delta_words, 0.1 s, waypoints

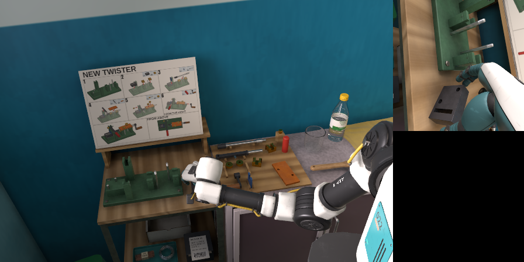R -50 865 848, 25 91 33, -80 0 60, 83, tips 15 -2 124, 24 96 125, 6 96 125, -10 41 66, -21 39 59. Base. Camera 911, -4 59 81, 100 7 0

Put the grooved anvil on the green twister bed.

R right 3 up 6 away 4 tipnear 15 tipleft 11 open 1t500500500i500500500m500501500r500500500l500500499 B500501501
